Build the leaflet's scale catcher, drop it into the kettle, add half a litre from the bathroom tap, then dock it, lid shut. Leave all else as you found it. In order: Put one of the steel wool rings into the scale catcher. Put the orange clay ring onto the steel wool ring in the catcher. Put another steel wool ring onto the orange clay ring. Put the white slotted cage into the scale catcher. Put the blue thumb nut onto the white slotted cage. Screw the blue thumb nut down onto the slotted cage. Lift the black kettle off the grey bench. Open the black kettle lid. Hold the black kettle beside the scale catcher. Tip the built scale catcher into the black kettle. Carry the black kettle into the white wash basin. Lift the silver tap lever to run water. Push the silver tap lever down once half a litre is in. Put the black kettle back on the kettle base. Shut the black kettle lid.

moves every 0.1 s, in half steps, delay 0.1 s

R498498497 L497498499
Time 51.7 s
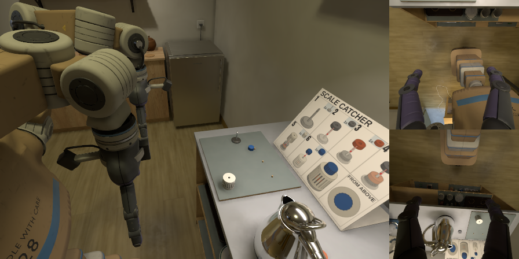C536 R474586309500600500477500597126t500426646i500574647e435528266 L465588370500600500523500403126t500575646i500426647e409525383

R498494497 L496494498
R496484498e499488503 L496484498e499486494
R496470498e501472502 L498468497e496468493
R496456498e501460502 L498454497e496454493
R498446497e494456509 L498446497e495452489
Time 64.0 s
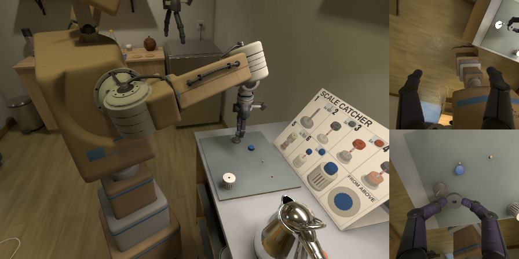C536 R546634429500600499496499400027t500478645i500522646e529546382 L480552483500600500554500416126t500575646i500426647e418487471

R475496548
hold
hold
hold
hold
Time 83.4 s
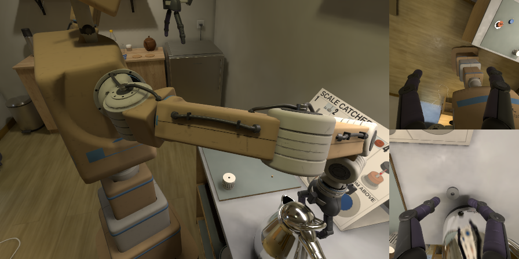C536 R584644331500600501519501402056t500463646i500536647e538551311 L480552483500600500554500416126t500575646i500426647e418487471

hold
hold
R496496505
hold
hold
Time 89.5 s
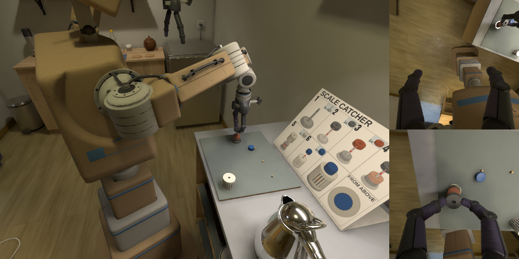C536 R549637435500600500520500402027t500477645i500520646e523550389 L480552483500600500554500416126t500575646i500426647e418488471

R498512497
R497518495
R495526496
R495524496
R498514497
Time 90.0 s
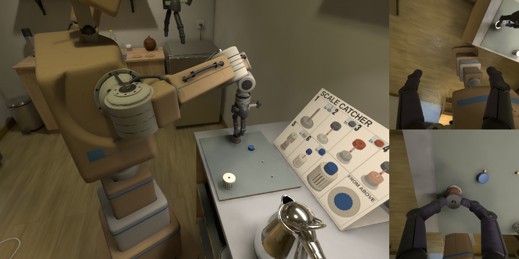C536 R549642435500600500520500402027t500477645i500520646e523554390 L480552483500600500554500416126t500575646i500426647e418488471

hold
R498500497
hold
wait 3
R495496496
hold
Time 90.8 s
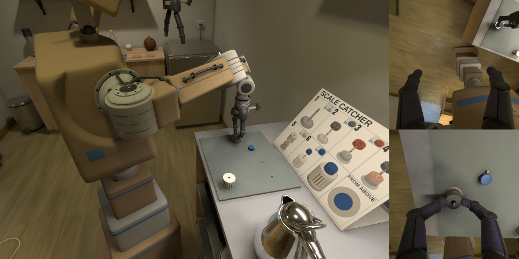C536 R549644435500600500520500402027t500477645i500520646e522554390 L480552483500600500554500416126t500575646i500426647e418488471

hold
R497496495
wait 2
Rt500508498i500488497
Rt500501500i500499500
Rt500498500i500502500
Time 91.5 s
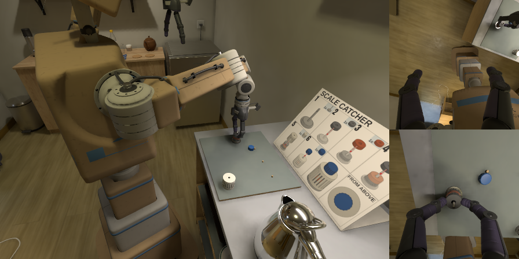C536 R549644435500600500520500402028t500477645i500521646e523554390 L480552483500600500554500416126t500575646i500426647e418488471

Rt500496500i500504500
Rt500489500i500511500
Rt500482500i500519500
Rt500487500i500515500
hold
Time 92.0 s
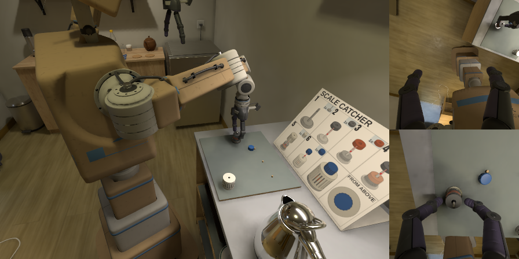C536 R549644435500600500520500402057t500462646i500535647e523554390 L480552483500600500554500416126t500575646i500426647e418488471

hold
hold
hold
hold
R496478493
R493446485
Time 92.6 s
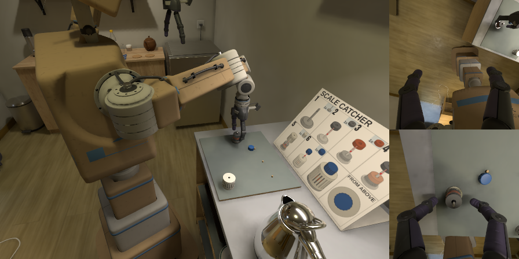C536 R549642435500600500520500402065t500459646i500540647e523553389 L480552483500600500554500416126t500575646i500426647e418488471

R488440461500502500500
R479464426500506500500
R473490404501506502500
R472500395501506502500
R471502394499506503500e541486402
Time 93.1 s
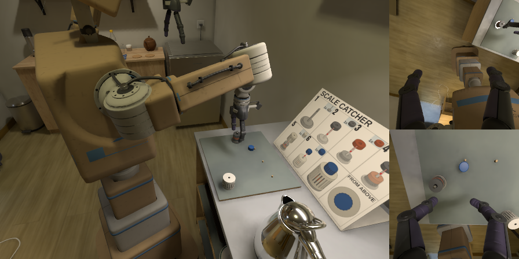C536 R544635418501600501516501401065t500459646i500540647e537544368 L480552483500600500554500416126t500575646i500426647e418488471

R469502395498508501500e529486412
R467502396498508501500e523492411
R467504396499506503500e517500412
R470504397499506503500
R470504397498508501500
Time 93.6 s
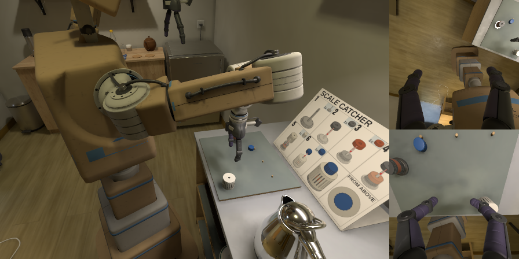C536 R537636391501600501510501401065t500459646i500540647e542542343 L480552483500600500554500416126t500575646i500426647e418487471

R469504399498508501500
R470502401498506501500
R476500421498504501500
R485498460
hold
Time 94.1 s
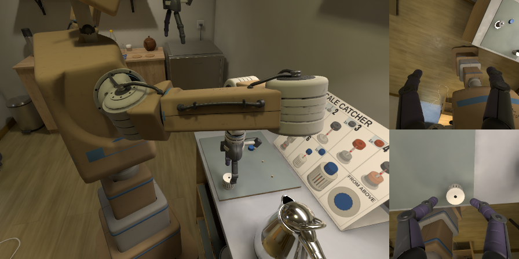C536 R531637371501600501506501400065t500459646i500540647e541544324 L480552482500600500554500416126t500575646i500426647e418487471

hold
R498498501498500501500
R497498499
hold
hold
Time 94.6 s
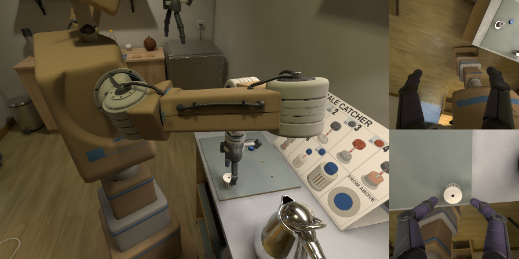C536 R531637371500600500505500400065t500459646i500540647e541544324 L480552482500600500554500416126t500575646i500426647e419487471

hold
R498496504
hold
R498498504
hold
hold
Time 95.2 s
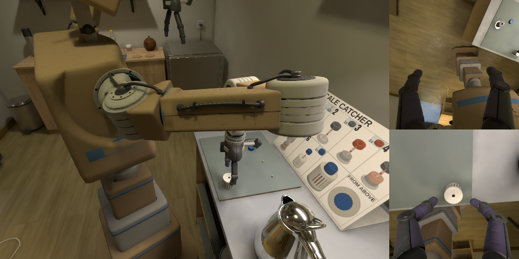C536 R531637371500600500506500400065t500459646i500540647e542544325 L480552483500600500554500416126t500575646i500426647e419487471

R500514500t500505500i500495500
R501530502
R501534502t500505500i500495500
R498528501t500505500i500495500
R496520500t500505500i500495500
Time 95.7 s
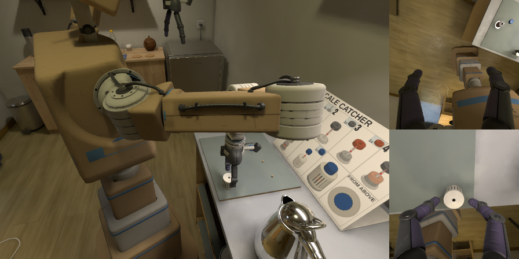C536 R532643371500600500505500400055t500464646i500536647e542548326 L480552483500600500554500416126t500575646i500426647e419487471

R496510500t500505500i500495500
Rt500504500i500495500
R498498501t500504500i500495500
Rt500504500i500495500
Rt500504500i500495500
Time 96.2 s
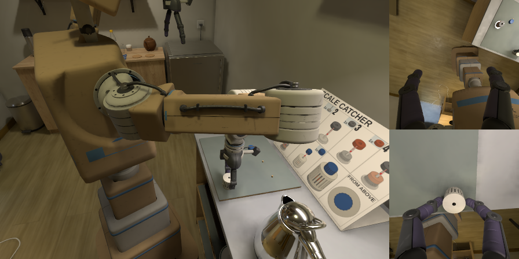C536 R532646371500600500505500400042t500471646i500529647e543549327 L480552482500600500554500416126t500575646i500426647e418487471

Rt500503499i500494498
R498492501t500509498i500485496
R499466505t500515495i500476492
R500440516t500517495i500476492
R504434545t500518495i500476492
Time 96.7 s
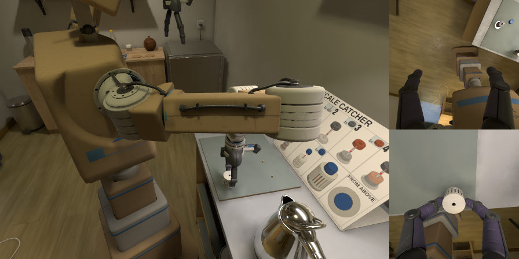C536 R532640373500600500505500400038t500472646i500527646e542546327 L480552482500600500554500416126t500575646i500426647e419487471

R508442575e499456568
R513452595t500517495
R514462597i500475492
R514474601
R513486599e482482597
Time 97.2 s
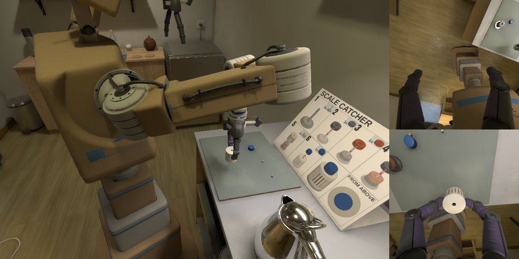C536 R536629395500600500505500400037t500473646i500527646e541538346 L480552483500600500554500416126t500575646i500426647e419488471

R514492604e475484602
R515494603e470494600
R515498603
R517498605
R515498603
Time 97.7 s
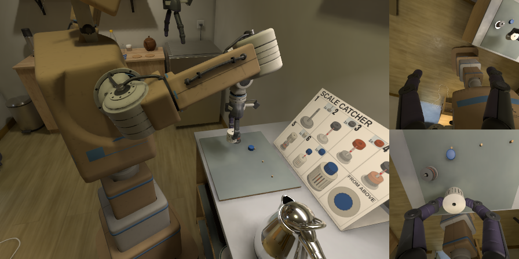C536 R540629422499600499505499400037t500473646i500527646e533537372 L480552483500600500554500416126t500575646i500426647e418487471

R515498594
R508498560
hold
R502496499
hold
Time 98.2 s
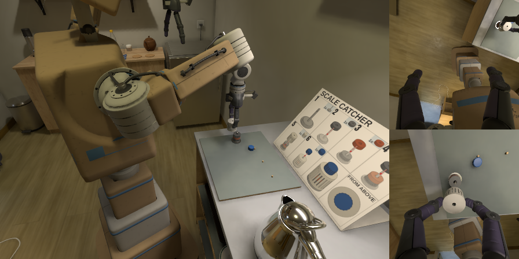C536 R543628435500600500506500400037t500473646i500527646e524541386 L479552483500600500554500416126t500575646i500426647e418487471

hold
hold
hold
R497498495
hold
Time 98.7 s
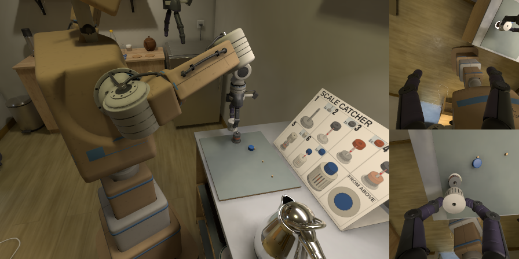C536 R543628435500600500506500400037t500473646i500527646e525540386 L480552483500600500554500416126t500575646i500426647e418487471

R497498495
hold
R498498497
hold
R505500497
R517502497
R525504499
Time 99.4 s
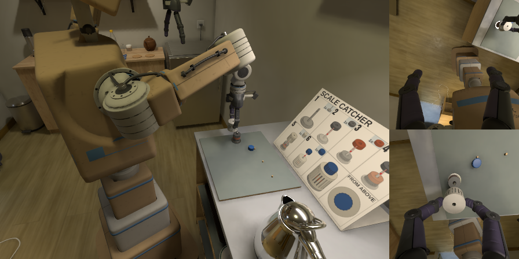C536 R544629435500600500505500400037t500473646i500527646e525541386 L480552483500600500554500416126t500575646i500426647e418487471

R529506499
R522506498
R511506498
R501506497
R498506497
